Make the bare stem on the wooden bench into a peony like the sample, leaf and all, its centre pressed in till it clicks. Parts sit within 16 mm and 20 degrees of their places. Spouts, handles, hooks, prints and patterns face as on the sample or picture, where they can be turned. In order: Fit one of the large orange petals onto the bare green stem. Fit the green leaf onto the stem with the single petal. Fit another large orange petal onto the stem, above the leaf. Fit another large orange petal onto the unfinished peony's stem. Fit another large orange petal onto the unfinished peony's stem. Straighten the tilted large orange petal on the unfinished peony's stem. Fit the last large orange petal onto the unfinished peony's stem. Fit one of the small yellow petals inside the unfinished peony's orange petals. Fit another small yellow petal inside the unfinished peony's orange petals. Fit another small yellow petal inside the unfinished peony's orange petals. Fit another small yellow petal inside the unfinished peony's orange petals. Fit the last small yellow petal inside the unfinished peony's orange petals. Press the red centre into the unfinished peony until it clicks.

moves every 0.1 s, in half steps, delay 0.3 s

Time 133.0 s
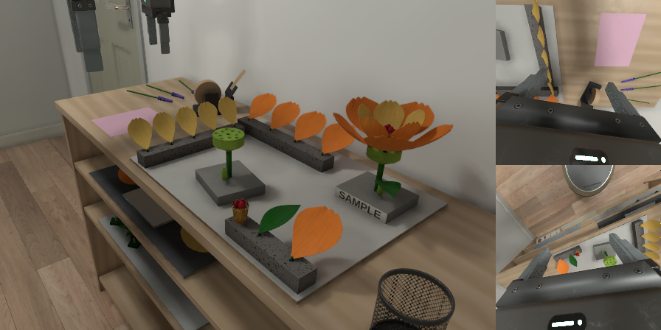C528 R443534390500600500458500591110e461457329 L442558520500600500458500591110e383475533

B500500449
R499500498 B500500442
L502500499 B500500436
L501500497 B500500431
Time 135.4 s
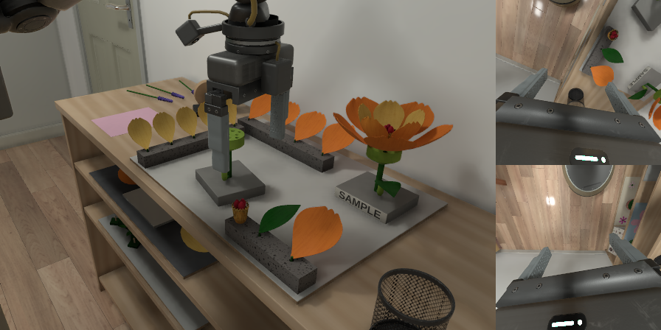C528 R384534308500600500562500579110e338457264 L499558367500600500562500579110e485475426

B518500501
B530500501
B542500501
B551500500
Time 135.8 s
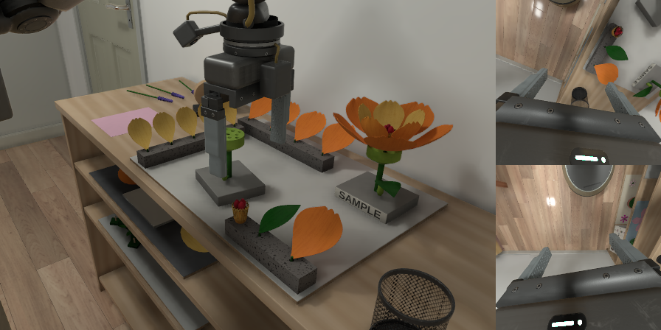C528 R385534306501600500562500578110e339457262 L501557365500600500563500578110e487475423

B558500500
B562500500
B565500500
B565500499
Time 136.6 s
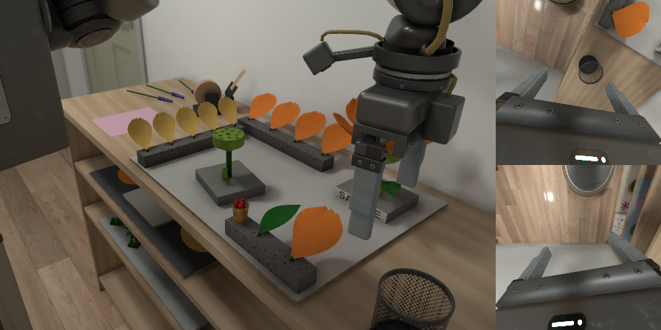C528 R421534277500600500562500578110e371457237 L537558336500600500563500578110e520475397

B529500500
R492496507 B517500500
B507500501
B501500506
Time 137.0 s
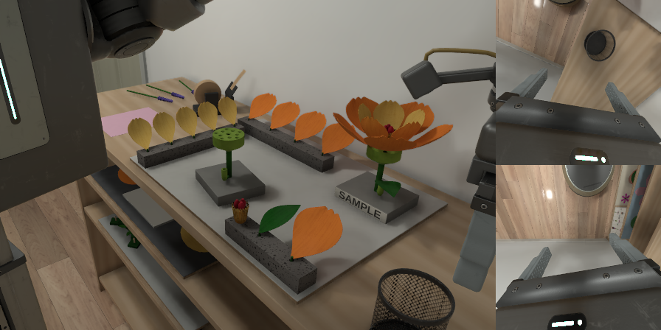C528 R438534263500600500562500578110e391457221 L554559322500600500563500578110e539475381

B499500515
B500500525
L503502503 B500500534
R507500502 B500500543
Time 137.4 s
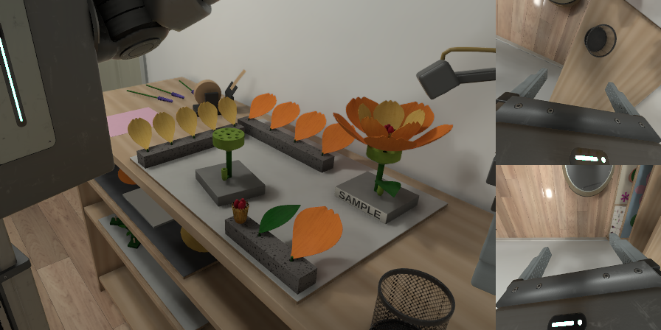C528 R440534263500600500561500579110e394457220 L555558324500600500561500579110e540475382

B500500551
L499498504 B500500558
B500500564
B500500570
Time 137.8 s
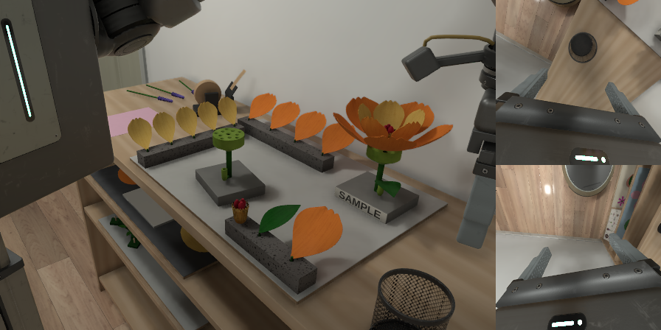C528 R452534269500600500551500586110e411457220 L558558343500600500551500586110e535475399

B500500575
L501500502 B500500578
R501500502 L499500503 B500500581
B500500582
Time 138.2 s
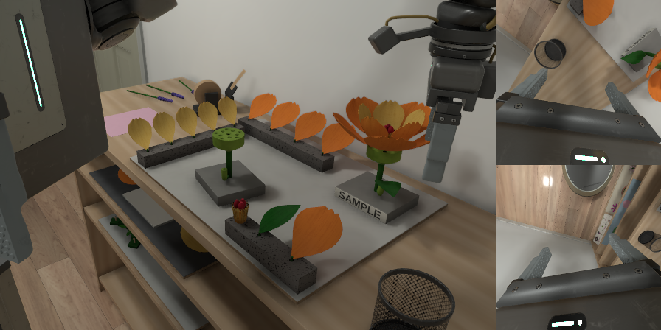C528 R467534280500600500532500595110e438457224 L556558375500600500533500595110e523475425

B500500584
B500500581
B500500581
B500500577
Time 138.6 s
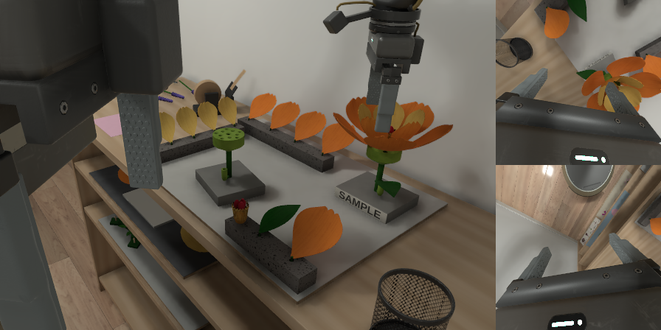C528 R483534298500600500509500600110e468457237 L546558412500600500509500600110e502475453

B500500573
B500500568
B500500562
B500500556
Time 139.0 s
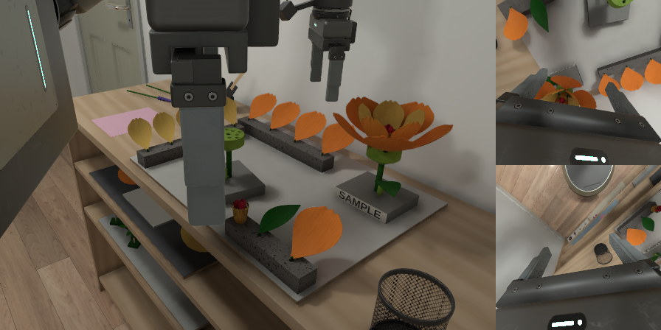C528 R492534316500600500488500599110e487457250 L531558440500600500488500599110e483475469

R499500498 B500500548
L501498497 B500500540
B500500530
R499500496 B500500521
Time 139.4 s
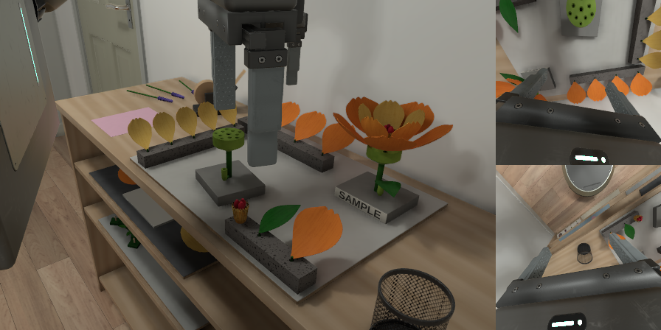C528 R498534334500600500469500595110e508457272 L512558463500600500469500595110e455475483

L503500495 B500500512
R501500496
hold
hold
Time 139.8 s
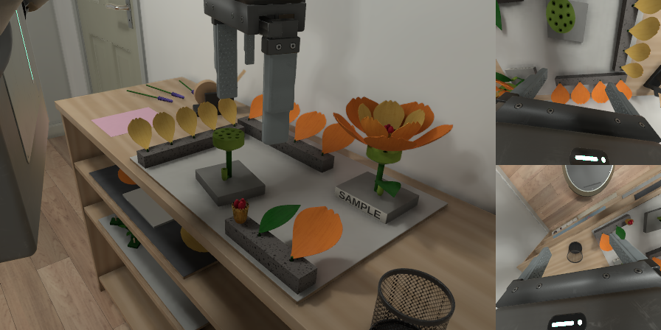C528 R498534341500600500462500593110e513457279 L504558471500600500463500593110e446475487

hold
hold
R503500495 L502504487500502500486
R509500489e490494484 L508512468500506500500
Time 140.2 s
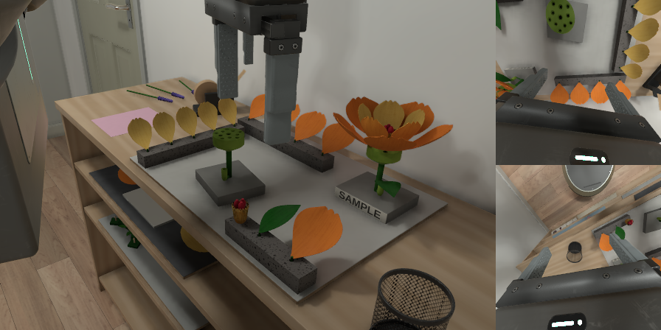C528 R499534340500600500462500593110e513457279 L504558470500600500463500593110e446475486

R514500478e483490474 L515522438502524499500
R516500473e483494470 L523530416504546499500
R514500474e487498473 L524532410508568497500
R513500481e489496479 L523532412508582497500
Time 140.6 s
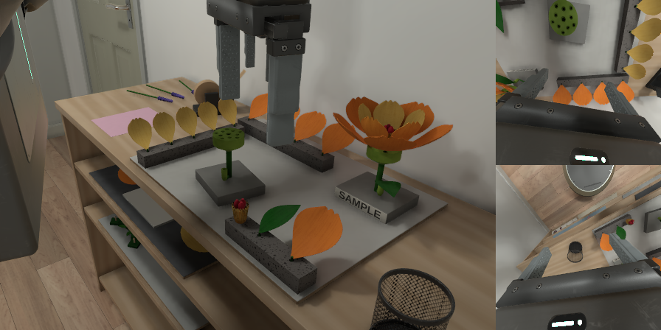C528 R500534338500600500462500593110e512456276 L506560464500600500469500595096e449476484

R507500489 L521530419508586499500
L519530424508588499500
L519528424509588501500
L521528423509588501500e545496432
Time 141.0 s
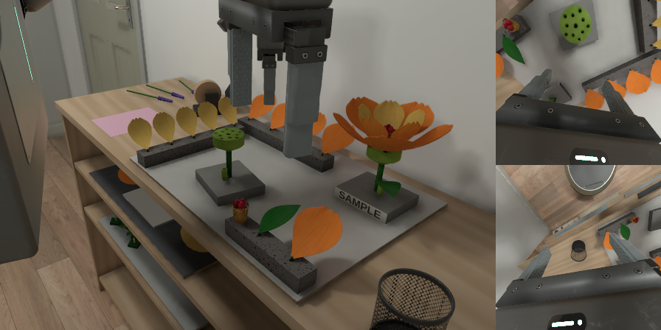C528 R503534334500600500462500593110e509456271 L510567447502600505520495598096e459476474

L522528421511586503500
L520528422512586504500
L520528422512588504500
L521528423513588506500
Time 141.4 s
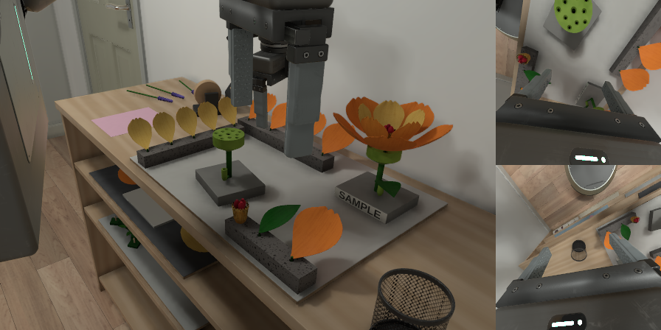C528 R503534334500600500462500593110e510455271 L514573432506599509572489568096e468475461

R499498503 L521528423513586506500e533504411
L521528423513586508500e529504404
L520528422516586509500e528512406
L520528422516586509500e530532420
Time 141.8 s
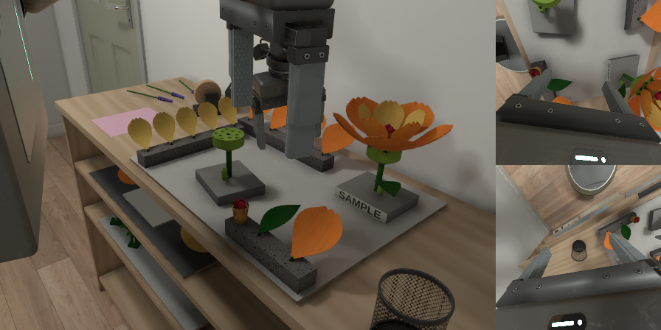C528 R503534334500600500462500593110e509456271 L518578416508599514598490514096e476477445

L519530420516588509500e532552432
L520534422516586511500e530560431
L523542418515576512500e526562420
L521546417512560511500e520562415
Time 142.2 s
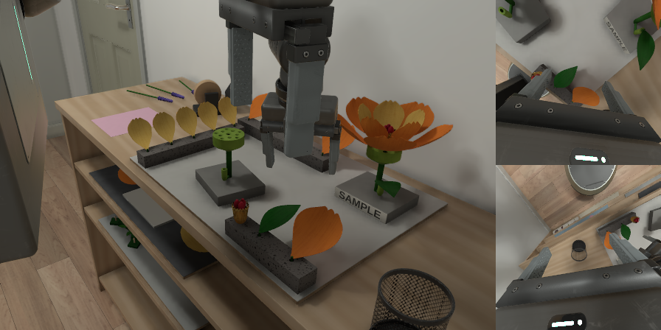C528 R502534334500600500462500593110e509455271 L522584400511598519590498456096e482482428

L514544436508538506500e513552437
L509536463504518501500e508542468
L504520488
L500508500
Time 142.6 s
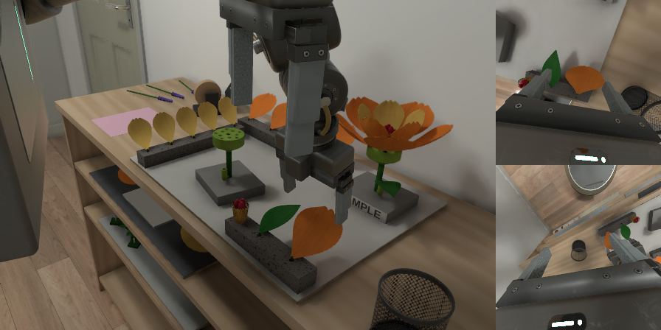C528 R503534334500600500462500593110e509455271 L526593385513597522563509423096e486494413

hold
hold
hold
L501506502
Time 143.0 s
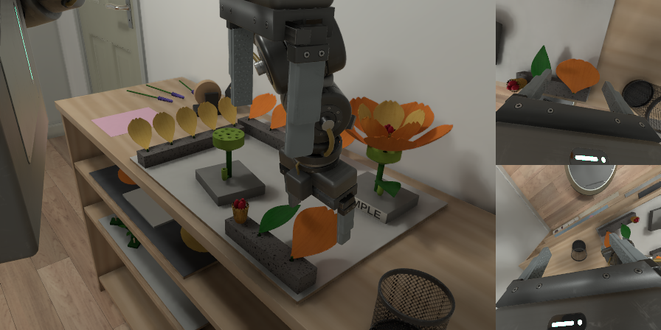C528 R503534334500600500462500593110e509456271 L527595384514597522561509422096e487497411

L503514508
L504526511
L504534513
L505530509
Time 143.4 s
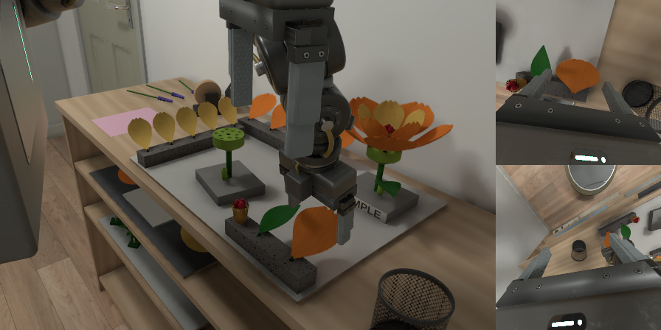C528 R503534334500600500462500593110e509456271 L527597384514596522561509422096e487498412

L504522505e504524507
L501512502
hold
hold
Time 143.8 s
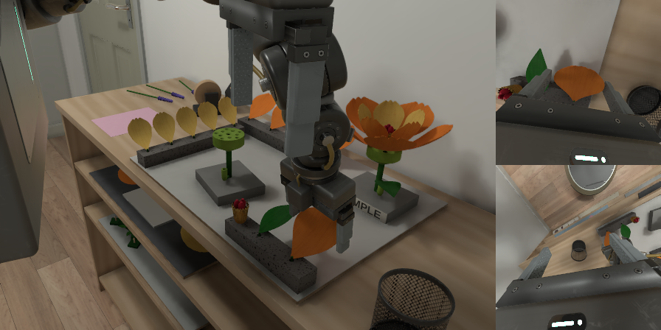C528 R503534334500600500462500593110e509456271 L528602386514597522561509422096e488503413

L500498500
hold
hold
L500500500500500500497
L500500500500500500496
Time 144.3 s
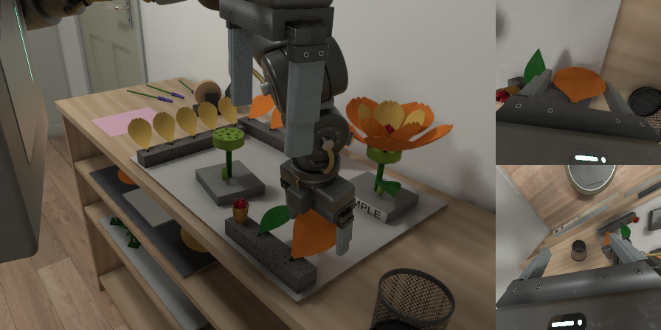C528 R502534334500600500462500593110e509456271 L528603386514597522561509422096e488504413

hold
L500500500500500500497
hold
L500500500500500500497
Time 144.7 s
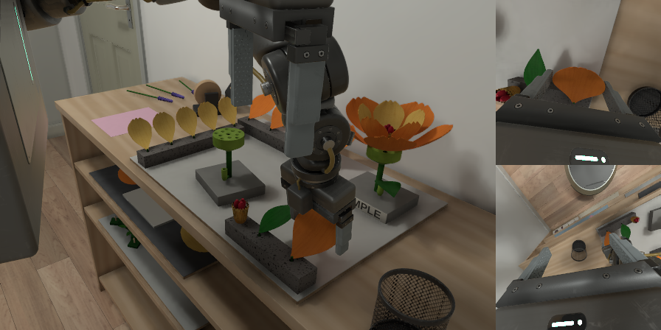C528 R503534334500600500462500593110e509456271 L528603386514597522561509422092e488504413

hold
hold
L498498501500500500497
hold
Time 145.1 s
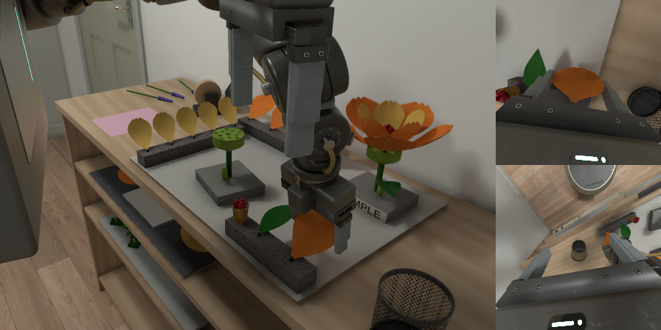C528 R503534334500600500462500593110e509456271 L528603386514597522561509422086e488504413

hold
L500498500500500500497
hold
L500496500
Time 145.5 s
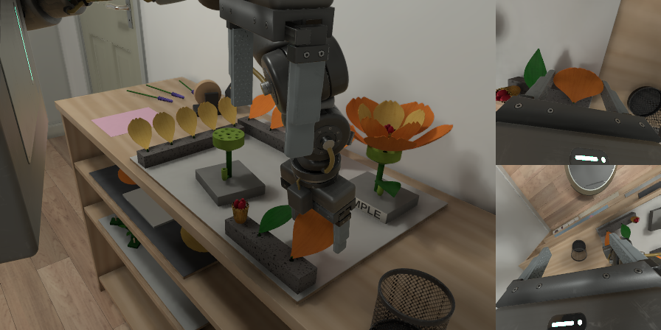C528 R503534334500600500462500593110e509456271 L528603386514597522561509422083e488504413

L500496500500500500497
hold
hold
L500500500500500500497
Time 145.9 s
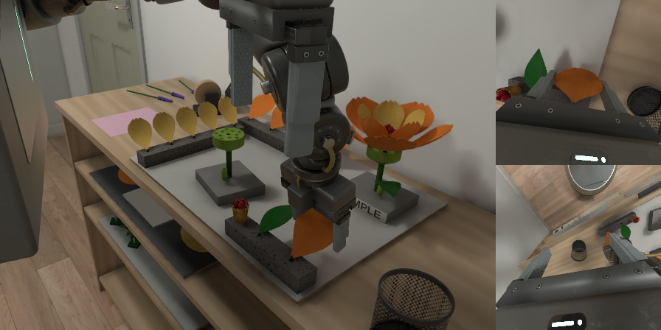C528 R503534334500600500462500593110e509456271 L528602386514597522562509422079e488503413

hold
hold
L498498501500500500497
hold
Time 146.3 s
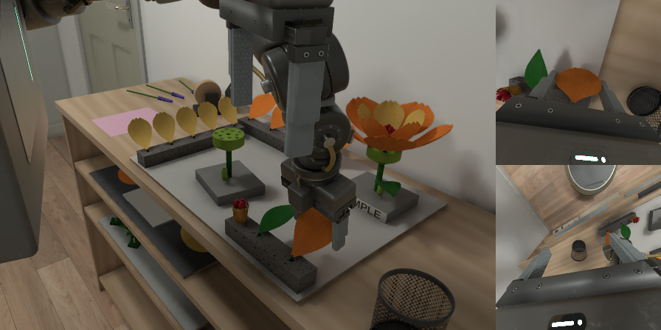C528 R503534334500600500462500593110e509456271 L528602386514597522562509422076e488503413

hold
hold
hold
hold
L500488500
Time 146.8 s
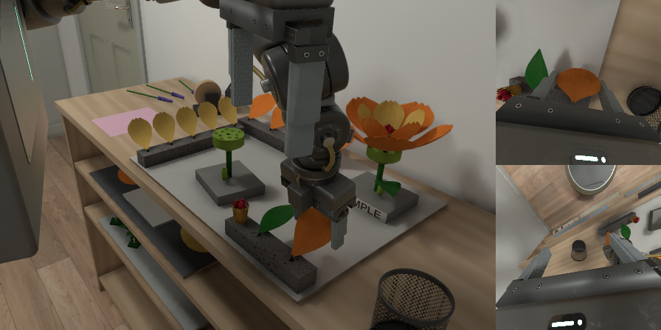C528 R503534334500600500462500593110e509456271 L528602386514597522562509422073e488503413

L500476500
L500462500
L497452503
L492434515500496500500
L484422533500492500500
L465424565500478500500e480430559
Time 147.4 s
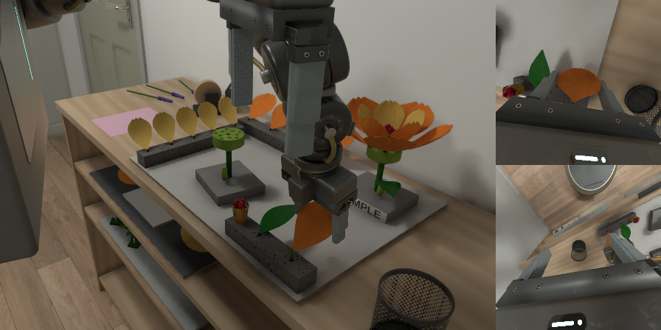C528 R503534334500600500462500593110e509456271 L528598386514597522562509422073e488500413

L448436596503462501500e473426577
L438452616503450501500e466428581
L434464623504446501500e465442584
L433472626506444500500e464456588
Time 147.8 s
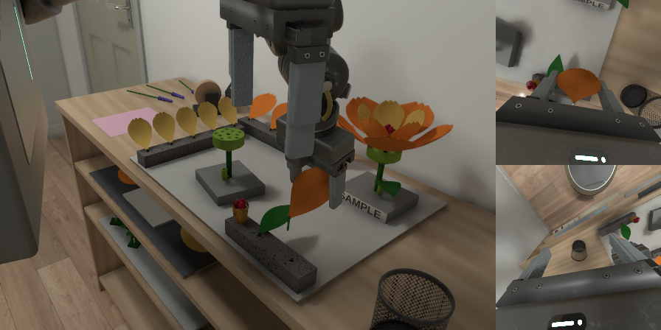C528 R503534334500600500462500593110e509456271 L523582394512596524569509428073e483485425

L433474626506444500500e458454582
L431474629508444499500e455458579
L431472627510444499500e451466582
L431472627511444496500e451476582
